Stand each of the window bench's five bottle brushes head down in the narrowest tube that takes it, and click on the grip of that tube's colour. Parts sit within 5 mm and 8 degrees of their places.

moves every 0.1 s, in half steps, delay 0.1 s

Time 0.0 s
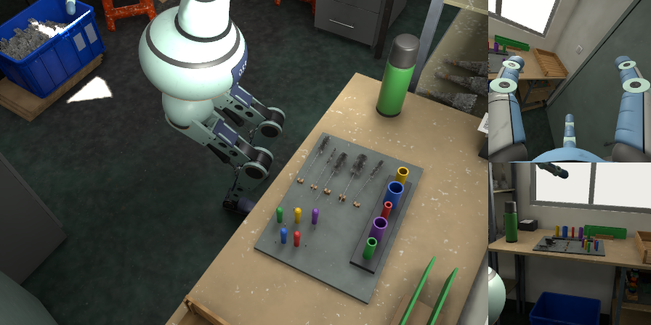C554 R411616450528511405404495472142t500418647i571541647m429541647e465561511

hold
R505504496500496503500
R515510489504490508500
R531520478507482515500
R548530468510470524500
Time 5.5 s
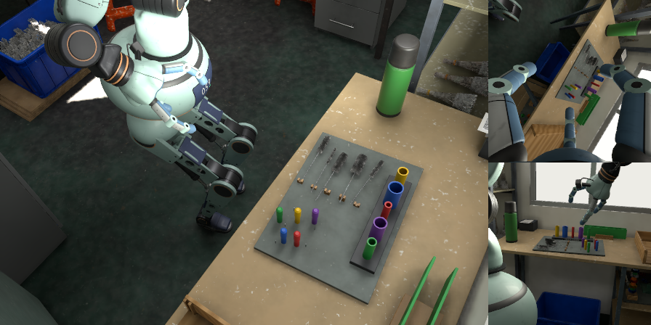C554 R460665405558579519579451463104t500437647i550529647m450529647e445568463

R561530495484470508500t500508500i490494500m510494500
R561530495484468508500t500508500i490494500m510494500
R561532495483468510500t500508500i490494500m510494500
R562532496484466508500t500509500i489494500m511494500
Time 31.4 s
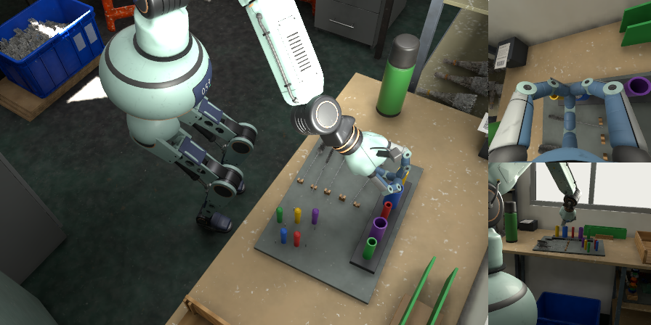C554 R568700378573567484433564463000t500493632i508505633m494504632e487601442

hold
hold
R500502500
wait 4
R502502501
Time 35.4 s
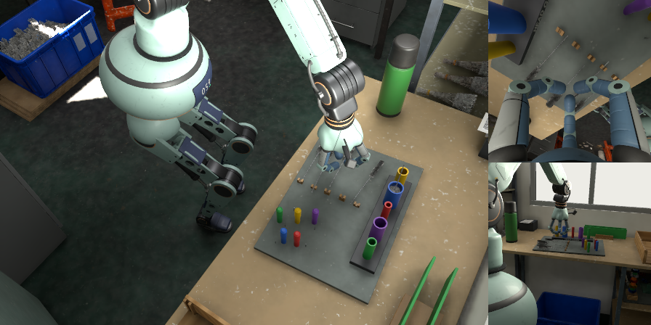C554 R540710398509600500410509542014t500485632i513507633m487508633e489595450

R493510507501514513500
R496506505500508507500
R498502503500504503500
R500500500502502501500
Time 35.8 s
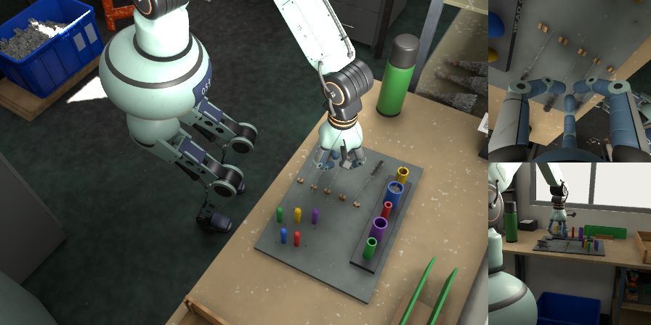C554 R538712400500600500414500551014t500485632i513507633m487508633e491597450

hold
R500502500
hold
hold
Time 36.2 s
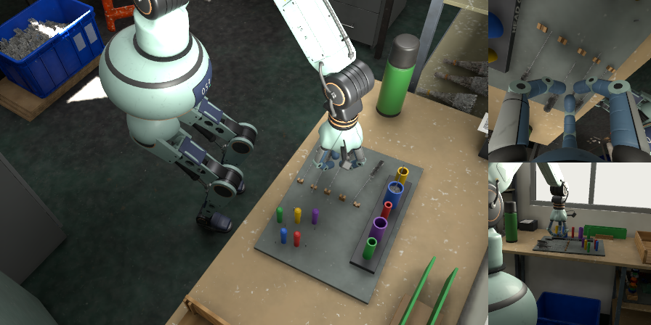C554 R538713400500600500414500551014t500485632i513507633m487508633e492598450

R502510504
R506522509
R507540510
R506552509497502500500
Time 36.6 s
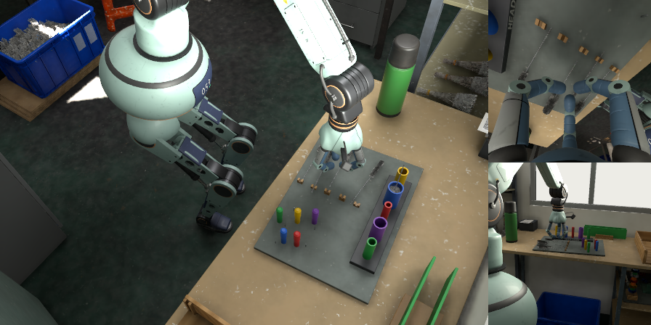C554 R539716401500600500414500551014t500485632i513507633m487508633e492599450

R503548507
R500534503
R500524500
R500516500
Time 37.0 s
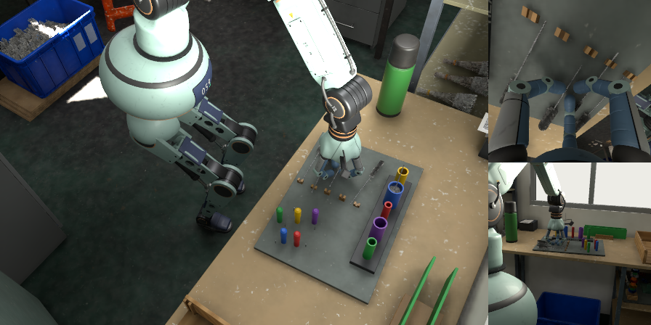C554 R539725402499600499414500552014t500485632i513507633m487508633e496603448

R500508500
hold
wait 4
Rt500505500i495498500m504498500
hold
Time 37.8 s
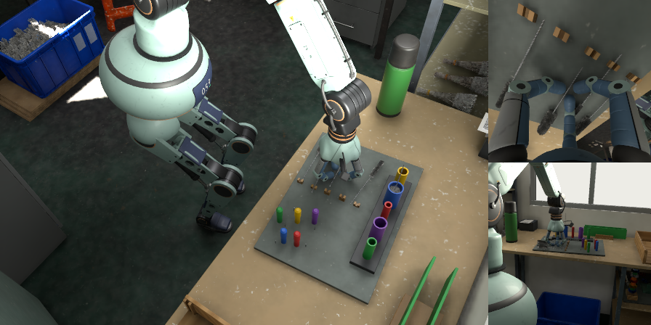C554 R539727402500600499414500552014t500485632i513507633m487508632e496605447

Rt500505500i495498500m504498500
Rt500505500i496497500m504497500
Rt500499500i496497500m504497500
Rt500499500i496497500m504497500
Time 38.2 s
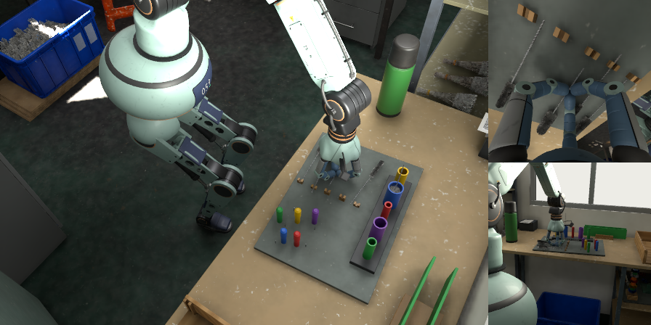C554 R539727402500600499414500552003t500491633i508505633m491505633e496605447

Ri496497500m505497500
Rt500504499i498499498m502499498
Rt500506497i496498496m504498496
hold
